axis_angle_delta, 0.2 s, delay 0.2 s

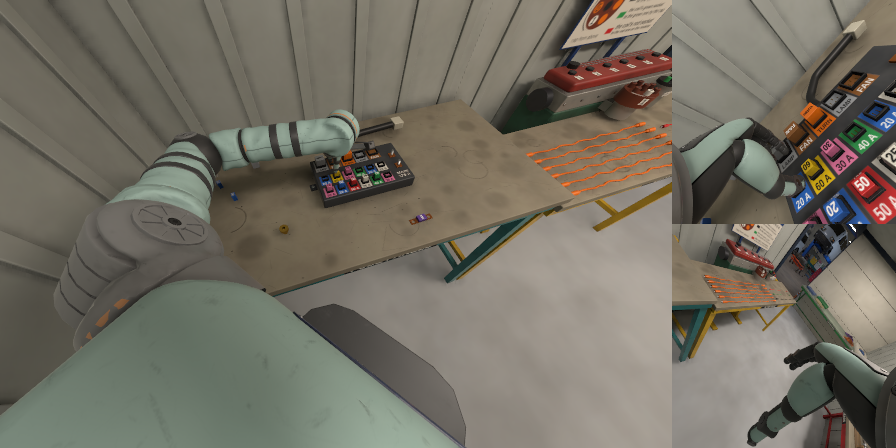R 357 -472 358, 0 0 -100, 91 -42 0, 81, tips 13 -10 103, 18 89 104, 3 90 105. L 486 356 90, 1 2 -100, -60 -80 -2, 21, tips 12 -16 104, 12 -63 105, 6 -37 62. Base. Camera 79 41 556, 43 33 -84, 57 -82 -3

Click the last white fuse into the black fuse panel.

right position: -0.1 0.1 0.0; rotation: 0.19 -0.98 0.02 0.1
left position: -4.2 8.0 1.4; rotation: -0.03 0.04 1.00 6.5; gripper: 2.1; thumb: 0.0 0.1 0.0; index: 0.0 -0.1 0.0; middle: -0.1 0.1 -0.1
base: 0.0 0.0 0.0
